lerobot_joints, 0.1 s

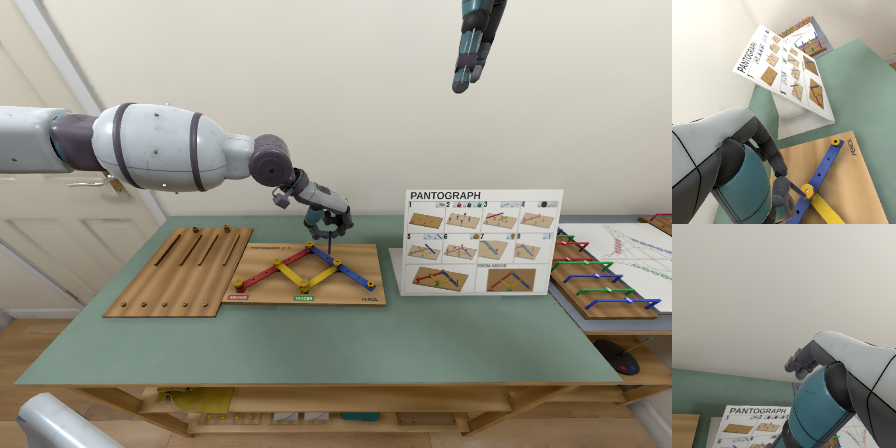R joints 137 29 -73 101 77 -105 74, 689 -13 529, 0 0 -100, 99 -11 0, 119, tips 21 -14 152, 30 130 154, 6 130 155. L joints 139 65 -120 122 90 -41 6, 621 201 163, -1 0 -100, -64 77 1, 0, tips 24 -45 133, 28 -68 135, 9 -56 78. Torso joints 454. Base. Camera 209 30 571, 72 27 -63, 35 -94 0
{"right_j1.pos": 137.3, "right_j2.pos": 29.1, "right_j3.pos": -73.3, "right_j4.pos": 101.3, "right_j5.pos": 77.0, "right_j6.pos": -105.1, "right_j7.pos": 73.7, "right_grip.pos": 100, "right_thumb_x.pos": 21.3, "right_thumb_y.pos": -13.6, "right_thumb_z.pos": 151.9, "right_index_x.pos": 29.9, "right_index_y.pos": 129.6, "right_index_z.pos": 153.6, "right_middle_x.pos": 5.8, "right_middle_y.pos": 130.3, "right_middle_z.pos": 154.5, "left_j1.pos": 138.6, "left_j2.pos": 65.3, "left_j3.pos": -119.7, "left_j4.pos": 122.4, "left_j5.pos": 90.3, "left_j6.pos": -41.1, "left_j7.pos": 5.7, "left_grip.pos": 0, "left_thumb_x.pos": 24.1, "left_thumb_y.pos": -45.3, "left_thumb_z.pos": 132.5, "left_index_x.pos": 27.9, "left_index_y.pos": -68.2, "left_index_z.pos": 134.9, "left_middle_x.pos": 8.6, "left_middle_y.pos": -56.3, "left_middle_z.pos": 78.2, "t1.pos": 453.5, "forward.pos": 0.0, "left.pos": 0.0, "turn_left.pos": 0.0}

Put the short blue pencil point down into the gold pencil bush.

{"right_j1.pos": 137.1, "right_j2.pos": 29.2, "right_j3.pos": -73.4, "right_j4.pos": 101.4, "right_j5.pos": 77.0, "right_j6.pos": -104.9, "right_j7.pos": 73.8, "right_grip.pos": 100, "right_thumb_x.pos": 21.2, "right_thumb_y.pos": -13.5, "right_thumb_z.pos": 151.9, "right_index_x.pos": 30.0, "right_index_y.pos": 129.5, "right_index_z.pos": 153.6, "right_middle_x.pos": 5.7, "right_middle_y.pos": 130.2, "right_middle_z.pos": 154.5, "left_j1.pos": 136.9, "left_j2.pos": 57.9, "left_j3.pos": -119.0, "left_j4.pos": 125.2, "left_j5.pos": 79.7, "left_j6.pos": -39.1, "left_j7.pos": 21.3, "left_grip.pos": 0, "left_thumb_x.pos": 24.9, "left_thumb_y.pos": -49.4, "left_thumb_z.pos": 130.9, "left_index_x.pos": 28.6, "left_index_y.pos": -64.8, "left_index_z.pos": 133.2, "left_middle_x.pos": 8.7, "left_middle_y.pos": -56.3, "left_middle_z.pos": 78.2, "t1.pos": 454.2, "forward.pos": -0.1, "left.pos": 0.0, "turn_left.pos": 0.0}
